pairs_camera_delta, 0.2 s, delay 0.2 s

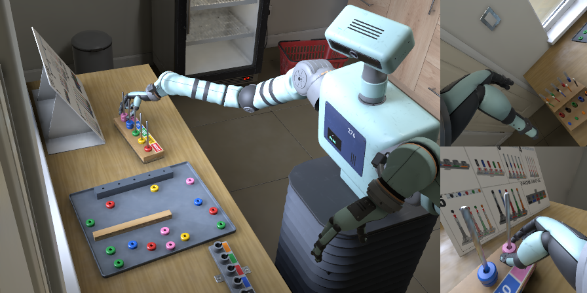R -338 -114 1865, -50 87 0, -76 -44 48, 14, tips 13 21 105, 13 57 105, 6 38 53. L 216 179 945, -6 79 62, 92 -20 34, 81, tips 13 10 103, 18 -89 104, 3 -90 105. Base. Camera 1137, 6 -78 -62

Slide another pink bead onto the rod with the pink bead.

R: position x=+46 y=-15 z=-2 rotation rx=-0.2 ry=-0.1 rz=-0.2 grip=+6 thumb thumb_x=+0 thumb_y=-4 thumb_z=+0 index index_x=+0 index_y=+4 index_z=+0 middle middle_x=+0 middle_y=+0 middle_z=+2 | L: position x=+0 y=+0 z=+0
